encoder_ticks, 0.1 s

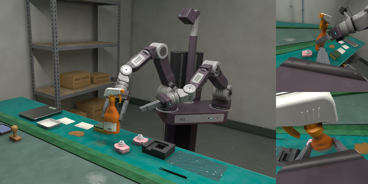R joints 61 15 107 49 29 -71, 378 -571 886, 59 -32 -74, -48 -88 0, 79. L joints -51 45 76 104 35 -119, 364 -419 920, 5 -95 -31, -100 -6 0, 0. Torso joints 455. Camera 1526 -677 1326, -95 19 -26, 19 98 4
2745,2224,3268,2610,2373,1238,79,1469,2557,2914,3228,2446,698,0,455

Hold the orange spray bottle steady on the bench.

2785,2180,3350,2690,2429,1067,60,1468,2557,2914,3229,2445,697,0,455
